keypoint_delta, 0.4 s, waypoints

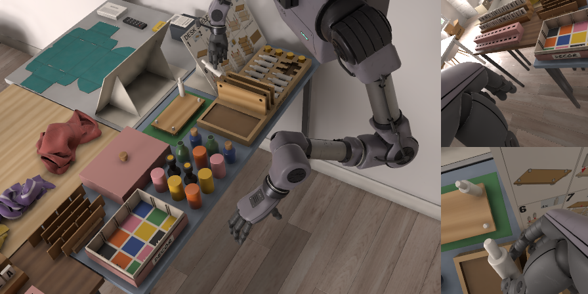R -138 1199 1486, 0 55 -84, -17 82 54, 8, tips 13 31 124, 22 63 125, 5 45 63, -12 43 56, -28 40 51. L -7 1055 671, 8 100 -5, 97 -7 23, 96, tips 15 12 123, 26 -105 124, 5 -106 125, -16 -106 122, -40 -102 103. Base. Camera 1377, -7 75 66, 100 9 0

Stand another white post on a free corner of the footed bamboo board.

R482515474447487501438471492t504519493i498480492m500500500r500500500l500499501 L500500500t500500500 B500500500
